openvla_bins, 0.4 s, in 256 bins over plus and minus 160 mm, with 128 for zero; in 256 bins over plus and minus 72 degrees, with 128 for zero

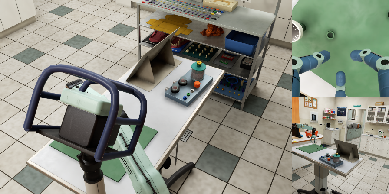R -320 152 1570, 1 76 64, 97 16 -20, 40, tips 0 -28 146, 24 14 147, -24 14 147. Base. Camera 1225, 0 -76 -64

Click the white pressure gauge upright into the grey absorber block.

128 128 128 128 128 128 73 128 128 128 128 128 128 128 128 128 124 182 122
